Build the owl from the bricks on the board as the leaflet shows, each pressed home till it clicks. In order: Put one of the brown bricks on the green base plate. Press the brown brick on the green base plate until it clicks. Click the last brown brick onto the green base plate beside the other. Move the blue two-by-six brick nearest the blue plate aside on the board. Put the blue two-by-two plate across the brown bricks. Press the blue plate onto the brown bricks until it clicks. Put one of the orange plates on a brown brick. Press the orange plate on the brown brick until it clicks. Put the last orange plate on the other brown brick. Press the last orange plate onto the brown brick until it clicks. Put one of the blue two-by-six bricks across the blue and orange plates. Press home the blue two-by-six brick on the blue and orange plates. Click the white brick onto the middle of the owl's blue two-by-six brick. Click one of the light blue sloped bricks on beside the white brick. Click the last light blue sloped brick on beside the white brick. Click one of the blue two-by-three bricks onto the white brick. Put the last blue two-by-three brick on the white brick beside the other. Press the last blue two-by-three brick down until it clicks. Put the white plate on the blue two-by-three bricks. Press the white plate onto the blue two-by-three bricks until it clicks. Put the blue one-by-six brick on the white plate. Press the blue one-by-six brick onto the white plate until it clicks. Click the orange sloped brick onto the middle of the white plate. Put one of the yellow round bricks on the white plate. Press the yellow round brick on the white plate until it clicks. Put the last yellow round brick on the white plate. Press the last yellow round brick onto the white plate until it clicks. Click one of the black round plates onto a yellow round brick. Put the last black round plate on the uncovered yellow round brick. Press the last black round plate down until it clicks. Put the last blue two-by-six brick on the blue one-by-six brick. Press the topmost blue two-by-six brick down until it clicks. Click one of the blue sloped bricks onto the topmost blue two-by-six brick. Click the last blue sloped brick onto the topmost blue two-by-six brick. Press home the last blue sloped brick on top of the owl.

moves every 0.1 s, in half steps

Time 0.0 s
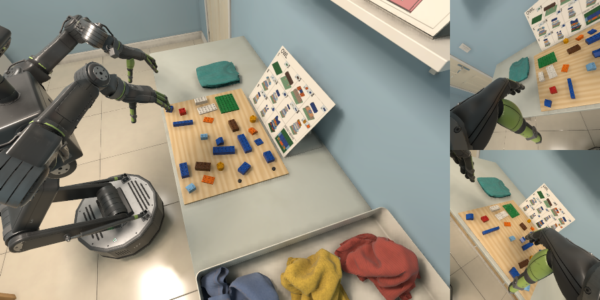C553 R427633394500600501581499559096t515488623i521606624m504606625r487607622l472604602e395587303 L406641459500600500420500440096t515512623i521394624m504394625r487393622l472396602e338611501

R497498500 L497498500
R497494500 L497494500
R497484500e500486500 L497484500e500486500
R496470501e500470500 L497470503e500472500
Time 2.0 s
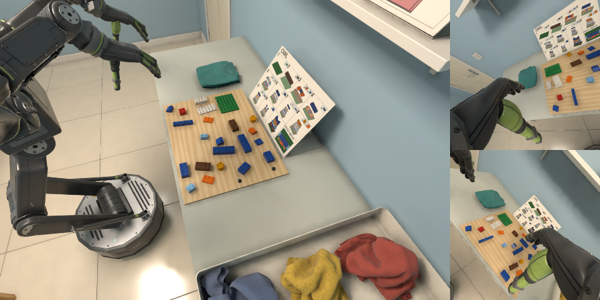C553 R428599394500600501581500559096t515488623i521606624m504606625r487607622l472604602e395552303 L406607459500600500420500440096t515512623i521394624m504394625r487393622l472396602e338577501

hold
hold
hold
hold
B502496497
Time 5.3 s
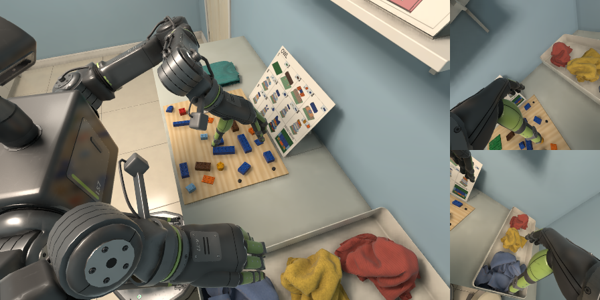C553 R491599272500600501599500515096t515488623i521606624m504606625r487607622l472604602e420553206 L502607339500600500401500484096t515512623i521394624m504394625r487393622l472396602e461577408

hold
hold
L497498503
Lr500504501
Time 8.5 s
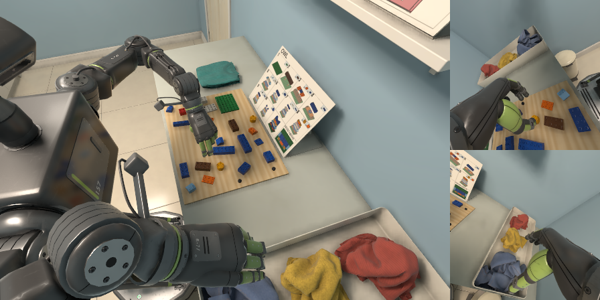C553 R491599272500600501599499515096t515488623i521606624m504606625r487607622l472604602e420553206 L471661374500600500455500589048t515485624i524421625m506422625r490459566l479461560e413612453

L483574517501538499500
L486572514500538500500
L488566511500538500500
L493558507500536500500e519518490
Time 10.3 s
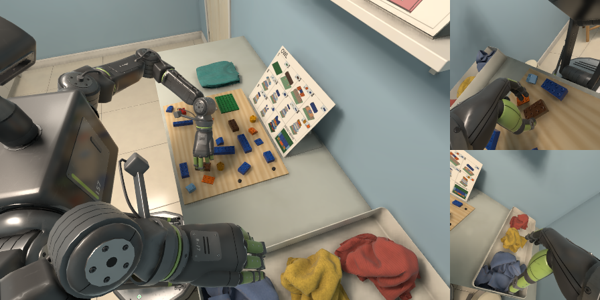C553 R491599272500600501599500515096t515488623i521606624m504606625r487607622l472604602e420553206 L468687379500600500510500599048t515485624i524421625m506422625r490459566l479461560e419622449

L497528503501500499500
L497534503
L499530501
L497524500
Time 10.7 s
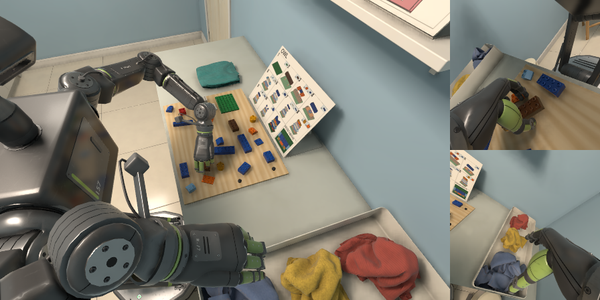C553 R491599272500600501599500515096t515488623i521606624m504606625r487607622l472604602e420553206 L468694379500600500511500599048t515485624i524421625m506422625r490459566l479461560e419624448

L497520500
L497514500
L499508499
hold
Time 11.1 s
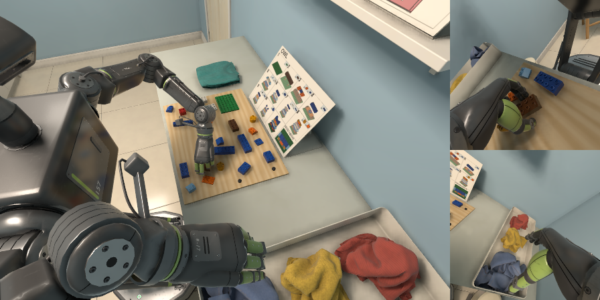C553 R491599272500600501599499515096t515488623i521606624m504606625r487607622l472604602e420553206 L468697379501600500511500599048t515485624i524422625m506422625r490459566l479461560e419626447

hold
L499492501t500495500i500505500m501505500
L499484501
Lt500495500i500505500m500505500
L499494499t500495500i500505500m500505500
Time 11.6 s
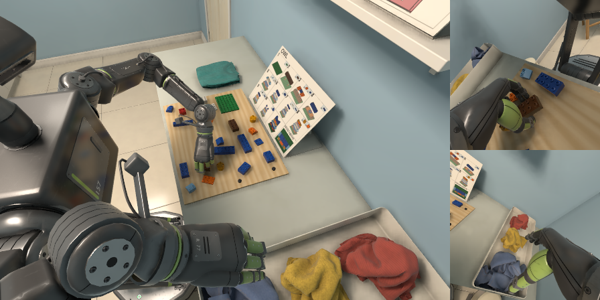C553 R491599272500600501599500515096t515488623i521606624m504606625r487607622l472604602e420553206 L468696379501600500510500599039t515481625i524427625m507427625r490459566l479461560e419625447

Lt500496500i500505500m500505500
Lt500496500i500505500m500505500
Lt500495500i500505500m500505500
Lt500495500i500505500m500505500
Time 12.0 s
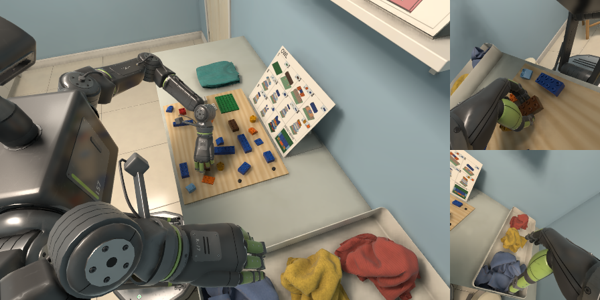C553 R491599272500600501599500515096t515488623i521606624m504606625r487607622l472604602e420553206 L468695379500600500511500599029t515477625i524433626m507433626r490459566l479461560e419625447

L499496501t500493499i500503499m500503499
L499484501t501481494i499509497m499508496r500500498l500500498
L500472503500498500500t503469489i498514495m499513494r500500497l500500497
L503466511501488501500t503468488i498515495m499515494r500500497l501500497
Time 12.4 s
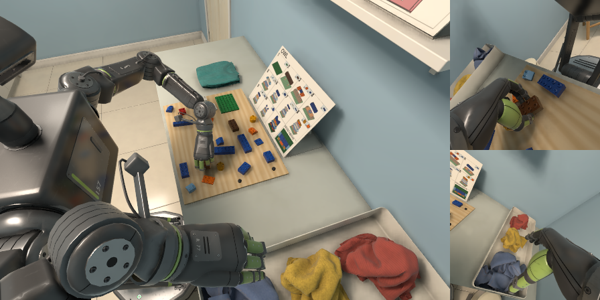C553 R491599272500600501599500515096t515488623i521606624m504606625r487607622l472604602e420553206 L468692379500600500509500600026t515474624i524433625m506433625r490460564l479461557e418624448

L505466523501476501500t503468488i498517495m499516494r500500497l501499497
L509470538500468500500r500500497
L513474551499466499500r500500497l500500498
L517480558499466499500m500516493r500500497l500500498e460470519
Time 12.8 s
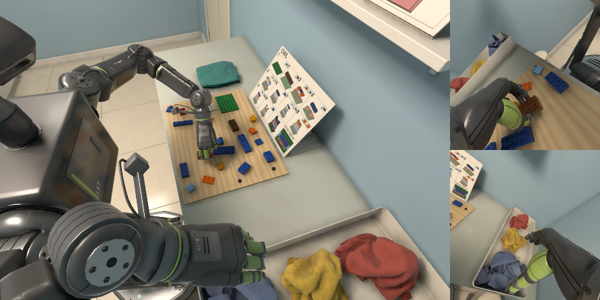C553 R491599272500600501599500515096t515488623i521606624m504606625r487607622l472604602e420553206 L471686389500600500485500599025t515474624i524434625m506434625r490460560l479460554e411619452

L520486564500464500500
L520490567500464500500r500499497l500499498
R499498499 L519492565500464500500
L519496565500464500500
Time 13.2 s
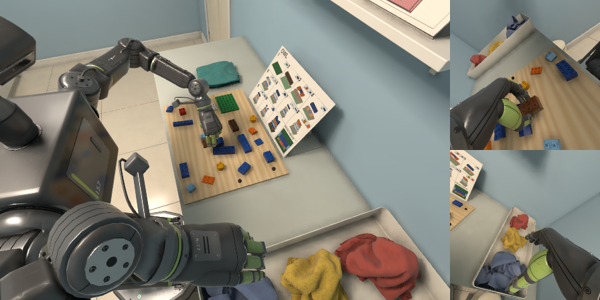C553 R491599272500600501599500515096t515488623i521606624m504606625r487607622l472604602e420553206 L475684403500600500458500591025t515474624i524434625m507434625r490459557l479460552e404614455

L521496565500464500500t504468488r499499499l500499499
L521496565501464499500
L520498567501464499500
L519500565500466500500r500499499
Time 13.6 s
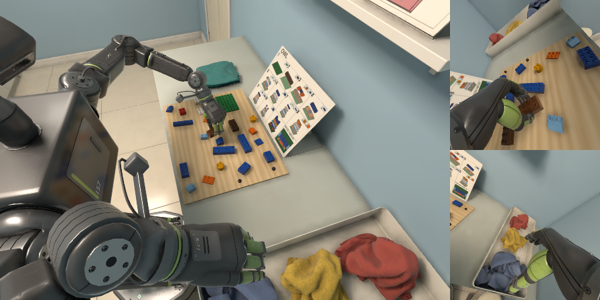C553 R491599272500600501599499515096t515488623i521606624m504606625r487607622l472604602e420553206 L480684418500600500435500576025t515474624i524434625m507434625r490458557l478459551e399611456

L520502564500466500500
L520502564501464499500
L520502564501464499500
L521502565500464500500
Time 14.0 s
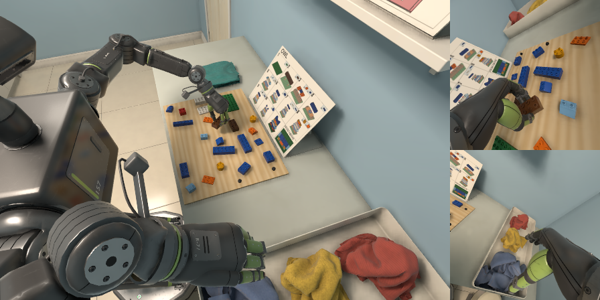C553 R491599272500600501599499515096t515488623i521606624m504606625r487607622l472604602e420553206 L485685433500600500417500556025t515474624i524434625m507434625r490458556l478459551e396611456

L520504567500464500500
L520504564501464499500
L520504564501464499500
L520506564500464500500
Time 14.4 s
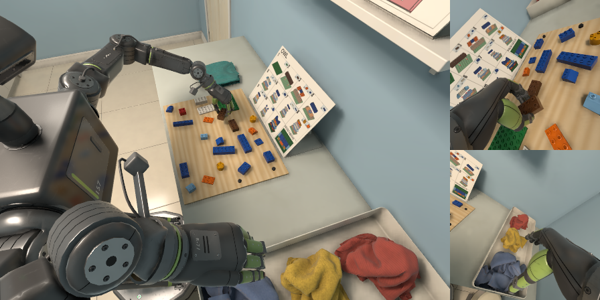C553 R491599272500600501599499515096t515488623i521606624m504606625r487607622l472604602e420553206 L489686446500600500406500534025t515474624i524434625m507434625r490458556l478459551e397611456

L519506563500464500500e513500499
L519506560501466499500e516498499
L517506556503466500500
L515506550501464501500
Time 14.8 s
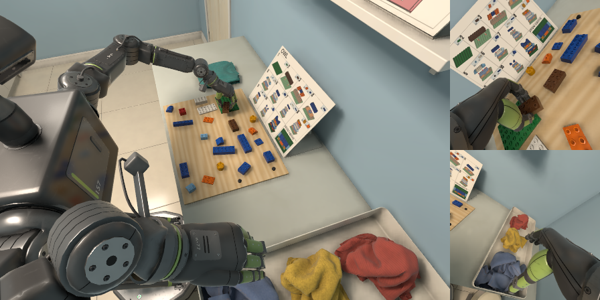C553 R491599272500600501599499515096t515488623i521606624m504606625r487607622l472604602e420553206 L493688461500600500400500504025t515474624i524434625m507434625r490458556l478459551e400611455

L512504541500464500500
L511504534501464499500
L508504528501466499500
L507504519501472499500
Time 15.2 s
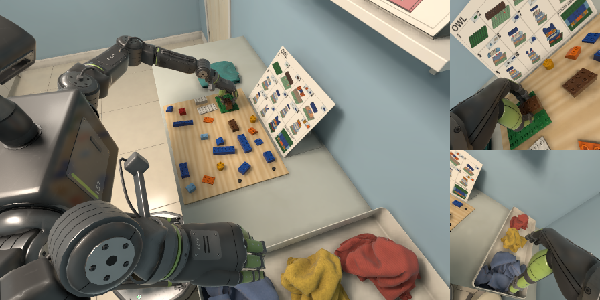C553 R491599272500600501599500515096t515488623i521606624m504606625r487607622l472604602e420553206 L496689468500600501402500481025t515474624i524434625m507434625r490458556l478459551e402612455

L503504511500480500500
hold
hold
L499498499
Lt505468488i497517494
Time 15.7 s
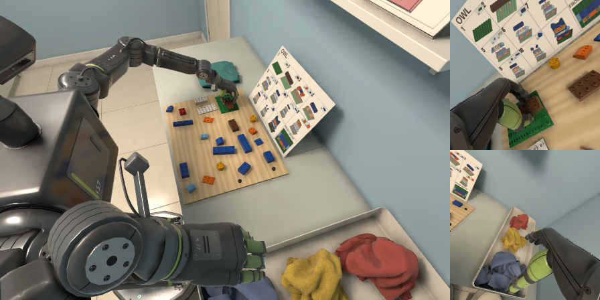C553 R491599272500600501599500515096t515488623i521606624m504606625r487607622l472604602e420553206 L496690469500600500404500472025t515474624i524434625m507434625r490458556l478459551e403613455

hold
L499500499500498500500
L497504500
L497506500
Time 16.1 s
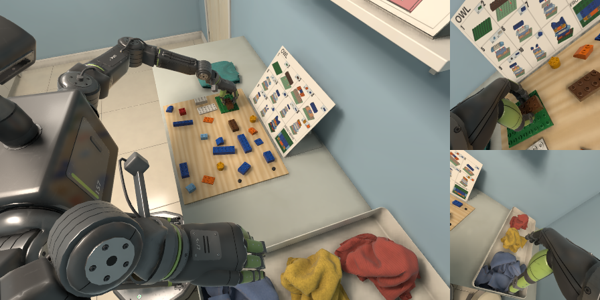C553 R491599272500600501599500515096t515488623i521606624m504606625r487607622l472604602e420553206 L496691470500600500404500472025t516474624i524434625m507434625r490458556l478459551e404613455

L499504499
L499502499
L499502499
hold
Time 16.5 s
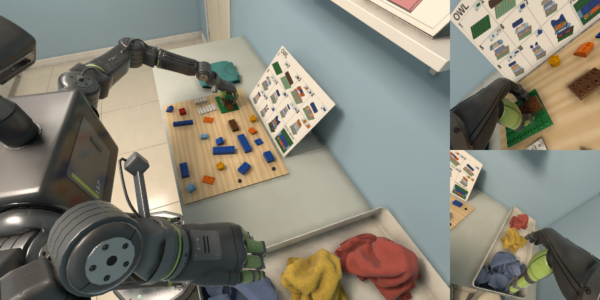C553 R491599272500600501599500515096t515488623i521606624m504606625r487607622l472604602e420553206 L496693470500600500404500472025t516474624i524434625m507434625r490458556l478459551e404614454

hold
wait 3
L499496496
hold
hold
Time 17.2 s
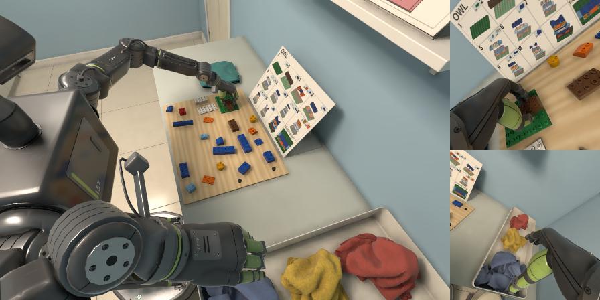C553 R491599272500600501599500515096t515488623i521606624m504606625r487607622l472604602e420553206 L496693469500600500404500472025t516474624i524434625m507434625r490458556l478459551e404614454

hold
L497498500500504500500
L497498503500508500500
Lt502468488m499515494
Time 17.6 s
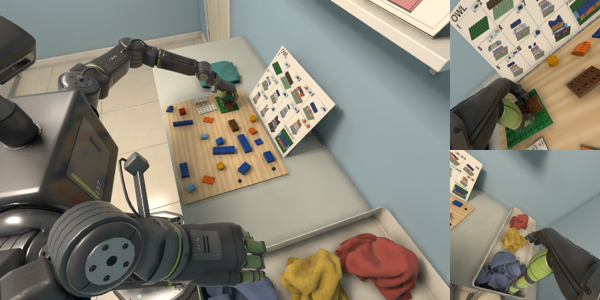C553 R491599272500600501599500515096t515488623i521606624m504606625r487607622l472604602e420553206 L496693470500600500403500475025t516474624i524434625m507434625r490458556l478459551e404614454

hold
L499500499
L499502499
L499508499
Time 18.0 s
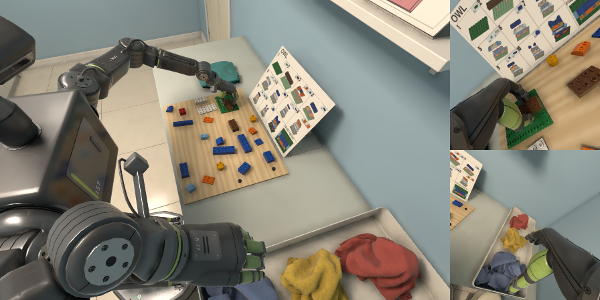C553 R491599272500600501599499515096t515488623i521606624m504606625r487607622l472604602e420553206 L496693470500600500403500475025t515474624i524434625m507434625r490458556l478459551e404614454

L499514499
L499518499
L499522499
L499528499
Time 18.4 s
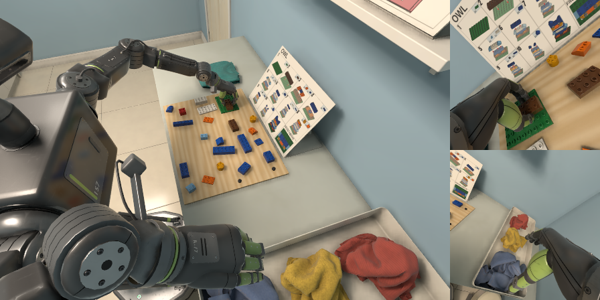C553 R490599271501600501599499515096t515488623i521606624m504606625r487607622l472604602e420553206 L496693470501600500403501475025t515475624i524435625m507435625r490458556l478459551e405614454

L497532500
L496532499
L496530499
L496518499
L496508499
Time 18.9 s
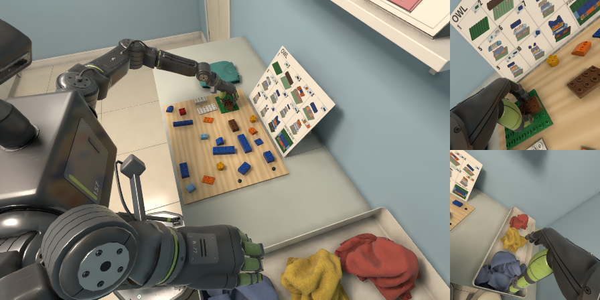C553 R490599271501600501599499515096t515488623i521606624m504606625r487607622l472604602e420553206 L496693470501600501403501475025t515475624i523435625m507435624r490458556l478459551e405615454

L496506499
hold
hold
L497502497
L497500497
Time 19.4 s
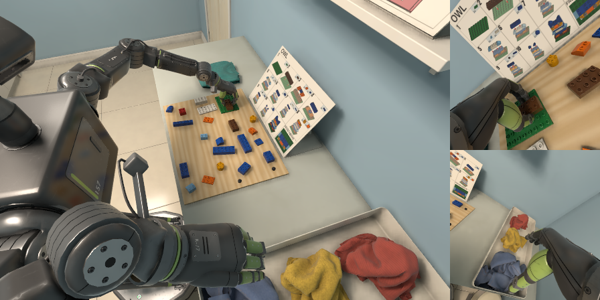C553 R491599272500600501599499515096t515488623i521606624m504606625r487607622l472604602e420553206 L496693470500600500403500475025t515475624i523435625m507435625r490458556l478459551e404614454

L499498499
L497496500
hold
hold
hold
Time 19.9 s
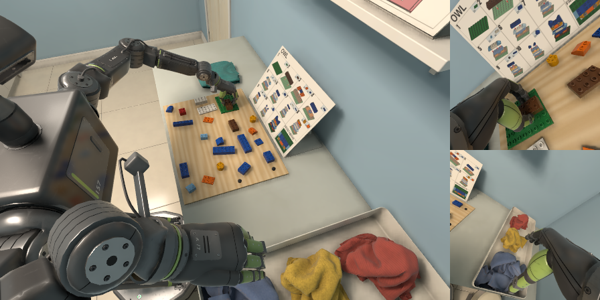C553 R491599272500600501599500515096t515488623i521606624m504606625r487607622l472604602e420553206 L496693470500600500403500475025t515475624i524435625m507435625r490458556l478459551e404614454

L499496496501498499500
L500498494503496497500
hold
L500498497500498500500
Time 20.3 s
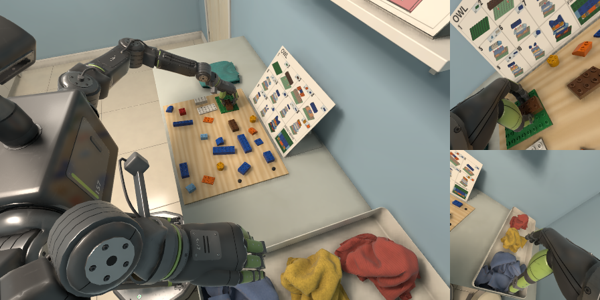C553 R491599272500600501599500515096t515488623i521606624m504606625r487607622l472604602e420553206 L496693470501600501404501473025t515475624i524435625m507435625r490458556l478459551e404614454

L500500497
L500502497
L499506499
L499512499
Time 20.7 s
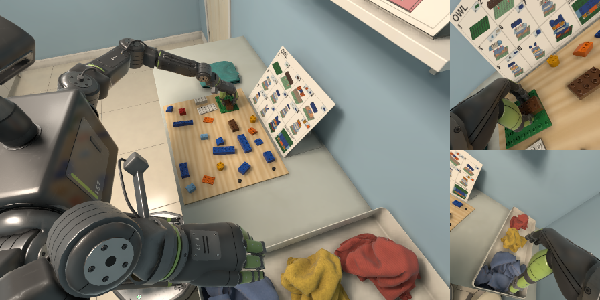C553 R491599272500600501599499515096t515488623i521606624m504606625r487607622l472604602e420553206 L496693469501600501404501472025t515475624i523435625m507435625r490458556l478459551e404614454

L499516499
L499522499501500501500
L499526499
L499530499
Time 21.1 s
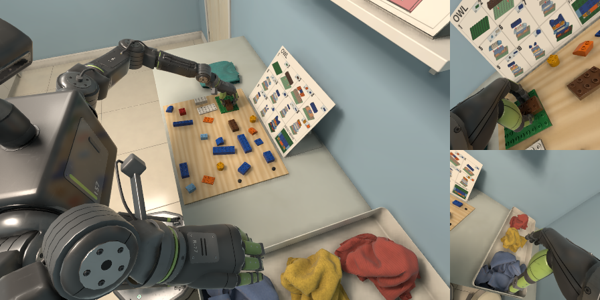C553 R490599271501600501599499515096t515488623i521606624m504606625r487607622l472604602e420553206 L496694469502600502404502472025t515476624i523435625m507435624r490458556l478459551e404615454

hold
L497524500
L497512500
L497502500
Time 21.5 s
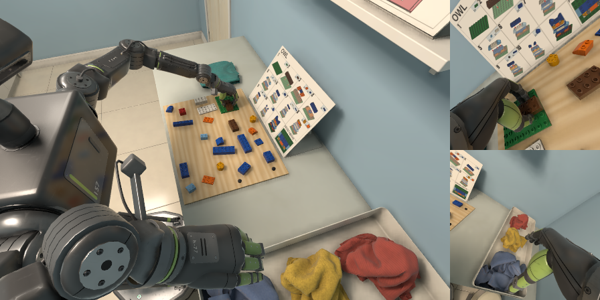C553 R490599272501600501599499515096t515488623i521606624m504606625r487607622l472604602e420553206 L496694469501600502404502472025t515476624i523435625m507435624r490458556l478459551e405615454

L499502499
L499502499
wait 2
Lt502482495i499508498m499507497
Lt500501500i500501500m500501500
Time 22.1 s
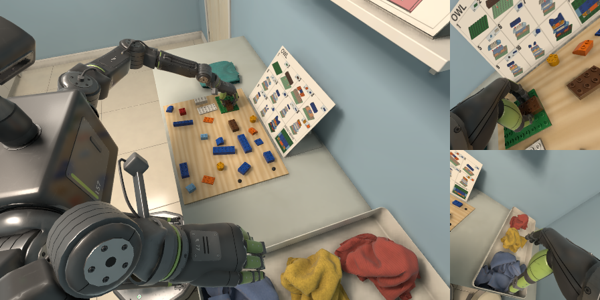C553 R491599272500600501599499515096t515488623i521606624m504606625r487607622l472604602e420553206 L497694469501600502404501472026t515476624i524435625m506435625r490458556l478459551e404615454

L499500499t500502500i500498500m500498500
Lt500504500i500496500m500496500
Lt500506500i500491500m500492500r500501502l500501502
Lm500492500r500503503l500501504
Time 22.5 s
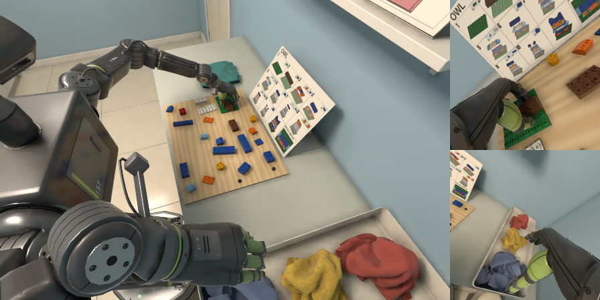C553 R491599272500600501599500515096t515488623i521606624m504606625r487607622l472604602e420553206 L497694469500600502404501472038t514482624i524428625m506428625r490458557l478459552e404615454

Lt500502500m500495500r500501506l500501503
Lt501499500i500499500r500501504l501501505
L499490499
L499480499r500500502l501501504
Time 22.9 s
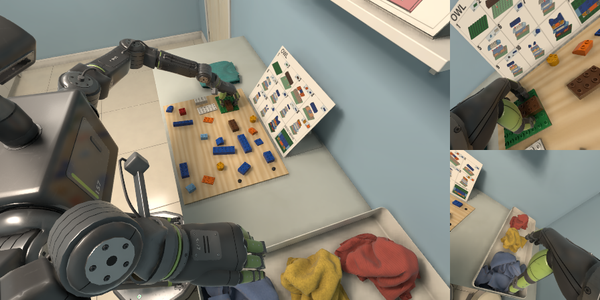C553 R491599272500600501599500515096t515488623i521606624m504606625r487607622l472604602e420553206 L496694469500600502404501472042t515482624i524425625m506425625r490460562l479461557e404615454

L499470499t500499500r500500502l500500502
L499468499r500500502
L507474502r500500502
L521482505499500501500r500500502
